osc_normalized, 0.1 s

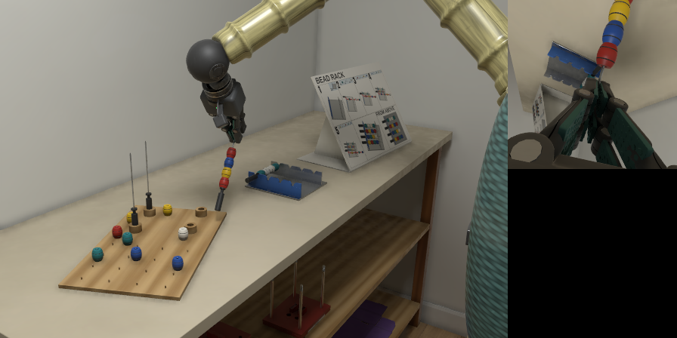R 756 -155 200, 9 -62 -78, 99 14 0, 1. Base. Camera 97 914 541, 47 -82 -33, -87 -50 1

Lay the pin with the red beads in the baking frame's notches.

[-0.008, -0.108, -0.038, 0.093, 0.020, -0.021, 0.99, 0.000, 0.000, 0.000]
